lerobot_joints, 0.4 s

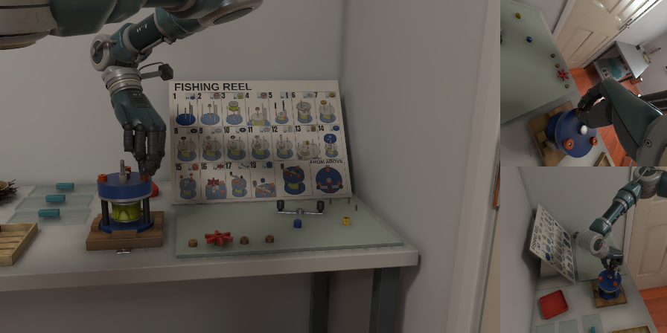R joints 98 42 -116 84 -74 105 5, 491 -253 135, -2 9 -100, -83 -55 -3, 4, tips 15 38 124, 21 57 125, 4 57 124, -10 40 66, -21 39 59. Torso joints 769. Base. Camera -369 -321 361, 96 -14 -26, -14 -99 1
{"j1.pos": 98.1, "j2.pos": 41.5, "j3.pos": -115.5, "j4.pos": 84.3, "j5.pos": -73.8, "j6.pos": 105.4, "j7.pos": 4.7, "grip.pos": 4, "thumb_x.pos": 14.7, "thumb_y.pos": 37.6, "thumb_z.pos": 124.2, "index_x.pos": 20.6, "index_y.pos": 56.5, "index_z.pos": 125.1, "middle_x.pos": 3.9, "middle_y.pos": 57.0, "middle_z.pos": 124.5, "ring_x.pos": -9.8, "ring_y.pos": 39.9, "ring_z.pos": 65.8, "little_x.pos": -21.2, "little_y.pos": 38.6, "little_z.pos": 59.5, "t1.pos": 769.3, "forward.pos": 0.0, "left.pos": 0.0, "turn_left.pos": 0.0}

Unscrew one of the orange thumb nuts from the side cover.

{"j1.pos": 104.1, "j2.pos": 46.6, "j3.pos": -120.9, "j4.pos": 107.3, "j5.pos": -102.5, "j6.pos": 96.0, "j7.pos": -31.3, "grip.pos": 0, "thumb_x.pos": 11.7, "thumb_y.pos": 41.6, "thumb_z.pos": 123.2, "index_x.pos": 21.4, "index_y.pos": 57.3, "index_z.pos": 125.8, "middle_x.pos": 4.4, "middle_y.pos": 52.6, "middle_z.pos": 126.8, "ring_x.pos": -9.8, "ring_y.pos": 39.9, "ring_z.pos": 65.6, "little_x.pos": -21.0, "little_y.pos": 38.6, "little_z.pos": 59.5, "t1.pos": 768.5, "forward.pos": -0.1, "left.pos": 0.2, "turn_left.pos": 0.0}
